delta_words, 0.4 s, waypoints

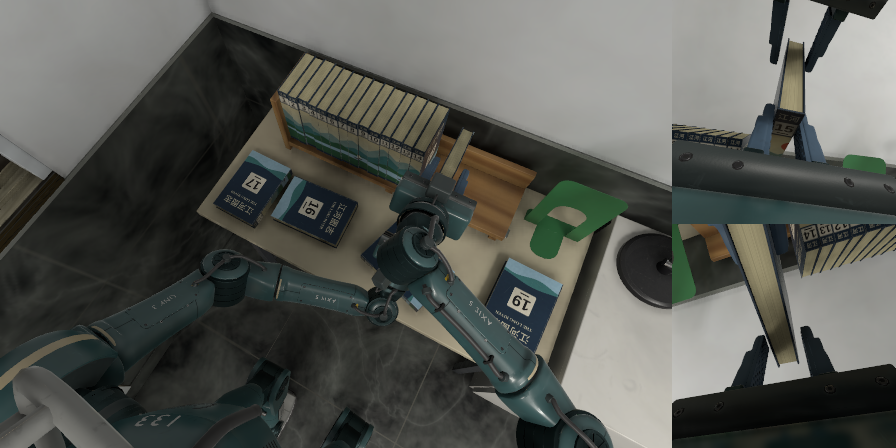R 145 571 320, 41 42 81, -88 -5 47, 39. L 125 659 292, 43 -54 72, 88 5 -48, 23. Base. Camera 1695, -6 92 38, 100 7 0

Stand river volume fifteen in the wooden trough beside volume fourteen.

R left 16 up 19 near 43 ccw 1 tipright 1 open 23 L left 1 up 2 away 1 tipaway 0 close 23 B500500500
